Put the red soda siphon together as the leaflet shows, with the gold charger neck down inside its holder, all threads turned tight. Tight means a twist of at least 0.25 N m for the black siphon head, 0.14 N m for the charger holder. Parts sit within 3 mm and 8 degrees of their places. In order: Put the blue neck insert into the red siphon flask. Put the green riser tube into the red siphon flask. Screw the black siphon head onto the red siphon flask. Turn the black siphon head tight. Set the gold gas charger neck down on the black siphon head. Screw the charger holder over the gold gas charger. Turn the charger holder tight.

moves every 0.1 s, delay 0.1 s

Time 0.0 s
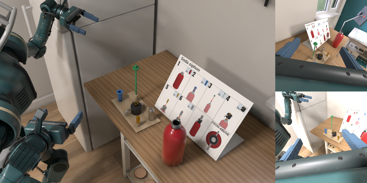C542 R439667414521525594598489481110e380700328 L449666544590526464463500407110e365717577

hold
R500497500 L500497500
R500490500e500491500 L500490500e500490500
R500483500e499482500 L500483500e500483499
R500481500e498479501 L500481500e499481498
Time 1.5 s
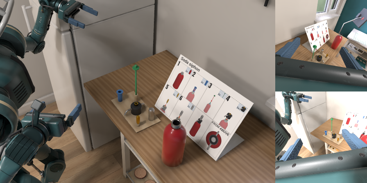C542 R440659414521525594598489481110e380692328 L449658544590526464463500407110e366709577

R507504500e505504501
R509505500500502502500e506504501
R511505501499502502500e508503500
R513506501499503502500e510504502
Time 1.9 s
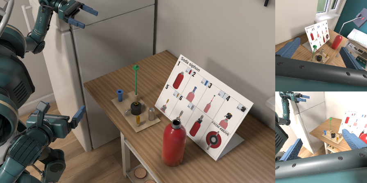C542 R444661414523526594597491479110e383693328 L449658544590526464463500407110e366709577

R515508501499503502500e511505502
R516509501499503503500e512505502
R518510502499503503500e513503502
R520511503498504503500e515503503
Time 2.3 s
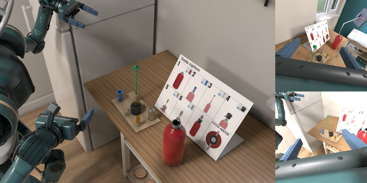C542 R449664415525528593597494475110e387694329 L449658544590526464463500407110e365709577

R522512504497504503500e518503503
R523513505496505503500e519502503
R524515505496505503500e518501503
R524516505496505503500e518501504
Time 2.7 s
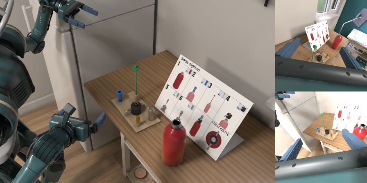C542 R460670417530534589595498469110e396695330 L449658544590526464463500407110e365709577

R526517505495506504500e519500504
R526517506494507503500e520498504
R527518506494507503500e520498504
R527517507495507503500e520499505
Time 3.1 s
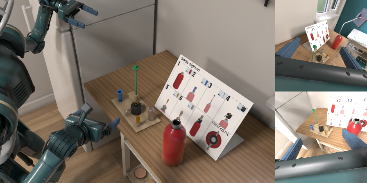C542 R471678420535542583592500461110e404695332 L449658544590526464463500407110e365709577

R527516509497508503500e520500507
R525514513499508503500e520503509
R524513519501507503500e521505511
R522510525504506503500e522506513
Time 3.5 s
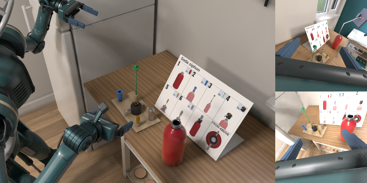C542 R480683424541546579588502453110e411695335 L449658544590526464463500407110e365709577

R519507532506505502500e524507515
R515504538507504502500e526507518
R511501543508503502500e527505520
R507498546507501501500e527502520
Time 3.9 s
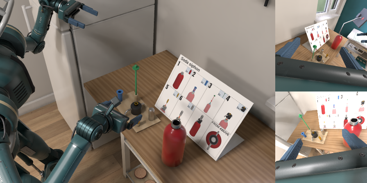C542 R488686438544541579585510448110e421698341 L449658544590526464463500407110e365709577

R503497548507499500500e528499522
R499496549506498500500e527496521
R495497549505497499500e527493523
R492496548504496498500e526490522
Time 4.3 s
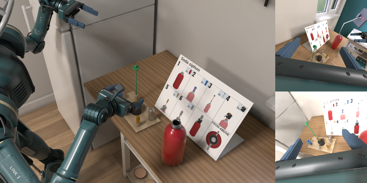C542 R488685461543534584586515450110e436696353 L449658544590526464463500407110e365709577

R489497545503496497500e524488521
R487497543502495497500e522486520
R485498540501495497500e521483520
R485500536500495497500e519483519
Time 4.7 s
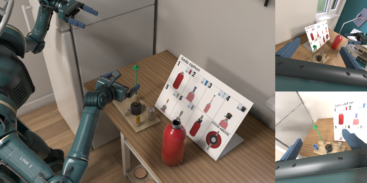C542 R483684479538530587589512457110e446690361 L449658544590526464463500407110e365709577

R485502532500494496500e516483517 L500500500
R485502528500494496500e513484515
R485503525499495497500e512483513
R486504521498495497500e511483513
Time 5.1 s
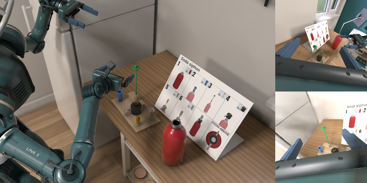C542 R478685490533529590593508463110e450685367 L449658544590526464463500407110e365709577

R488505518498496497500e509485510
R490505514498496497500e507486509
R491504512498497497500e506487507
R493504509499497498500e504490507
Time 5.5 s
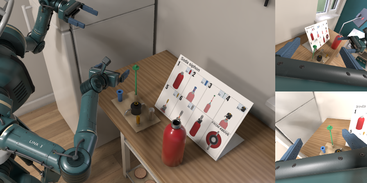C542 R472688498529530591595502469110e455677373 L449658544590526464463500407110e365709577

R494504507499498498500e503492504
R496503504499498499500e502494504
R497502503e502494502
hold
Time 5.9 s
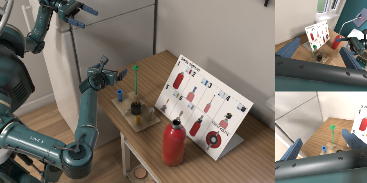C542 R470689500527531591596500472110e456675374 L449658544590526464463500407110e365709577

hold
hold
hold
B501498500
B502494500
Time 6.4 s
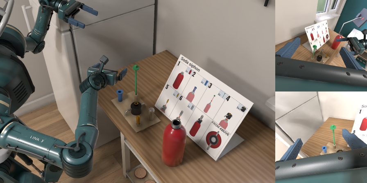C542 R470689500527531591596500472110e456674374 L449658544590526464463500407110e366709577

B503490500
B504487501
B506485501
B507482501
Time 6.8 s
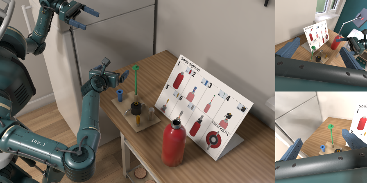C542 R473689495527531591596500472110e459674370 L451658539590526464463500407110e368709572

B508478501
B509475501
B510473501
B510471501
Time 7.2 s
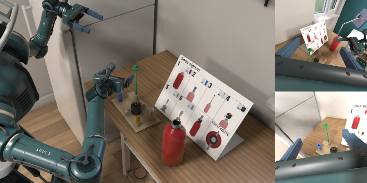C542 R479689486526531591596501472110e465674361 L457658530590526464463500407110e374709563

B511468501
B512466501
B513464502
B513463502
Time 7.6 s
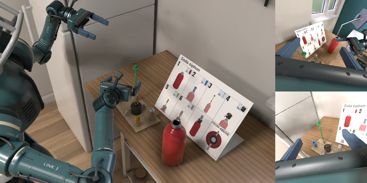C542 R485689476526531591596501472110e471674352 L464658519590526465463500407110e379709554

B514462502
B514461501
B514460501
B515460502
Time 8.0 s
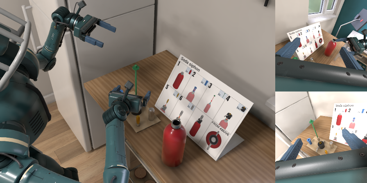C542 R496689460526531592596501473110e483674334 L474658503590526465464500407110e390709536

B515460502
B514460502
B514460502
B514461502
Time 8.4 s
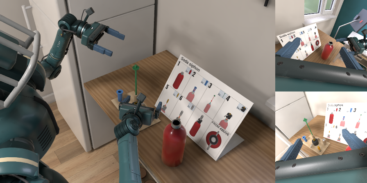C542 R504689447525531592596501474110e491674323 L482658491590526466464500407110e397709524

B514462501
B513464501
B513465501
B512467502
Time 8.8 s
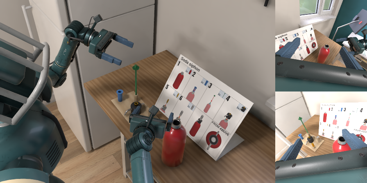C542 R514689432525531592597501474110e503674306 L492658475590526466465500406110e408709507

B511469501
B510471501
B509474501
B508476501
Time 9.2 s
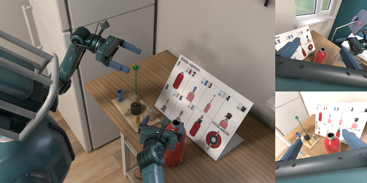C542 R521689421524531592597501474110e510674295 L499658464590526466465500406110e414709496

B507479501
B507482501
B506486501
B504489500
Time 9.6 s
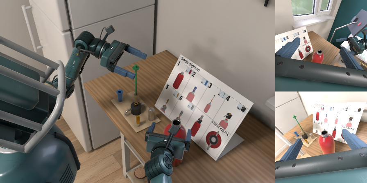C542 R526689414524531592597501475110e515674289 L503658458591526467466500406110e419709489

B502492500
B501495500
hold
hold
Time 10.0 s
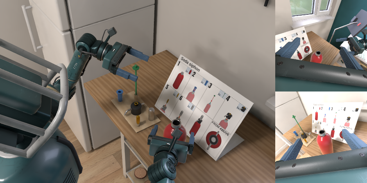C542 R527689412524531592597501475110e516674287 L504658455591526467465500406110e420709487

hold
hold
hold
R495506499 L498507506500498502460
R489515498 L495516513499495504460
